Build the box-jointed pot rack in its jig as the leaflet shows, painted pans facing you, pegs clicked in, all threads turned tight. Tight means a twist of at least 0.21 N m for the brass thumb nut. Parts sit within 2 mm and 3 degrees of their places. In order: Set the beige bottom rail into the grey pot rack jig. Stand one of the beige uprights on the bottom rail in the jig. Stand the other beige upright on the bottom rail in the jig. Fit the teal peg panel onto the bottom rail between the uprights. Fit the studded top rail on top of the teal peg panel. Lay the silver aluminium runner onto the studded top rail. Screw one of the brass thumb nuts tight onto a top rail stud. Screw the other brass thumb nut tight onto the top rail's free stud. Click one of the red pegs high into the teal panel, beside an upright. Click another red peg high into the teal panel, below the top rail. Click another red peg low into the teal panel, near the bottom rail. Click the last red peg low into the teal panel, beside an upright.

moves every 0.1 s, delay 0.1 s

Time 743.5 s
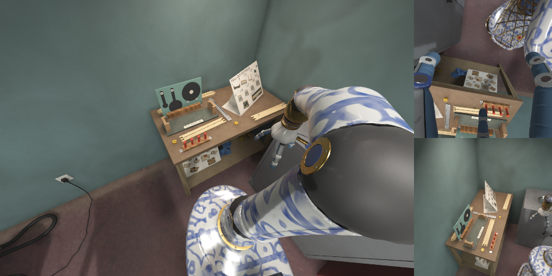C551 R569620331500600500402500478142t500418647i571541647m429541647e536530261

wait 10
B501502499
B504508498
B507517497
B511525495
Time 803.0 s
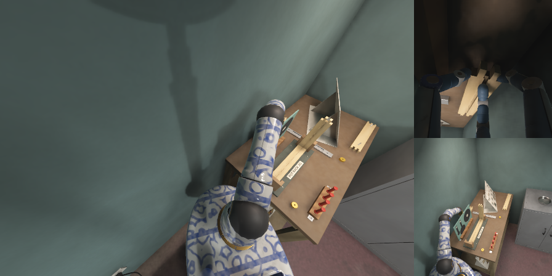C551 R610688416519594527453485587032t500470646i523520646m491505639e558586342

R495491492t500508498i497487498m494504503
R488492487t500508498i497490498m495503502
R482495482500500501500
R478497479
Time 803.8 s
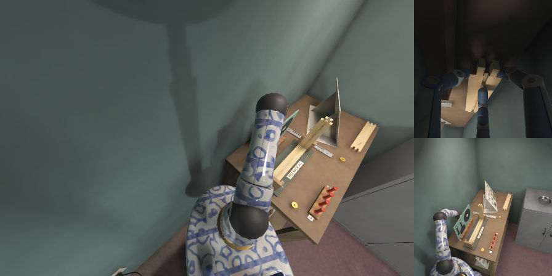C551 R597685403519594527453484587041t500468647i528517647m481510644e551570336

R472499475499500501500e483483492
R471500475e485483491
R471500475499500501500
R471500475
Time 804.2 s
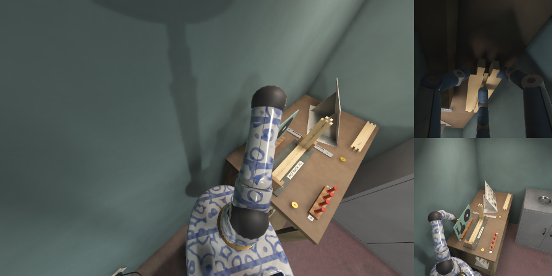C551 R585684392519594527453484587040t500468647i528517647m483510643e544562332

R472499475498500501500
R472499475
R471500475
R471500475499500501500
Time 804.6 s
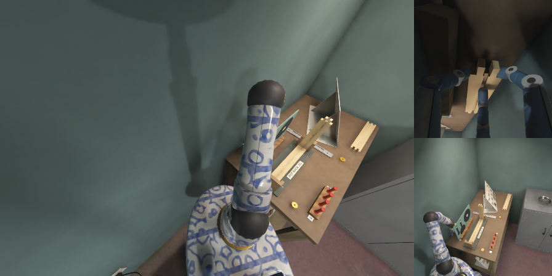C551 R574684382518595526453485587040t500468647i528517647m483510643e539555327

R471500475
R473501475498500501500
R474501476497500501500
R476500477498500502500
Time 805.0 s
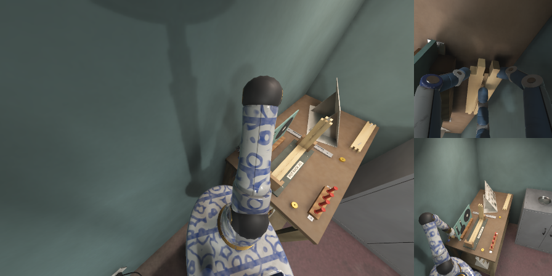C551 R560684369517595525453486587040t500468647i528517647m483510643e533551323

R477501478498500502500
R478501478497500502500
R477502478497500502500
R478501477497500503500
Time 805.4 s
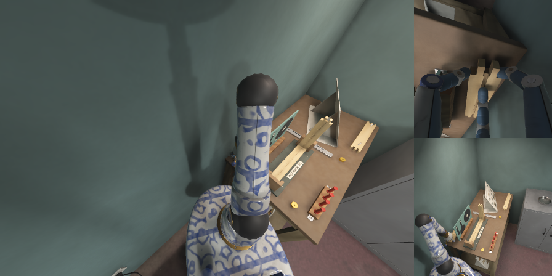C551 R549685359515596522454487588040t500468647i528517647m483510643e528548320

R479501478497500503500
R482503482
R485504486498499501500
R490506490
